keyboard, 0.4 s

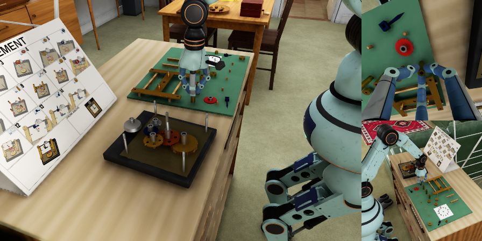R 36 449 740, 0 100 0, -92 0 -40, 11, tips 0 -14 146, 11 6 146, -12 7 146. Base. Camera 500, -1 61 79, 100 1 0

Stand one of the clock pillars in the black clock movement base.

> a2 r30 s19 q2 x11 index 1 1 1 middle -1 0 1
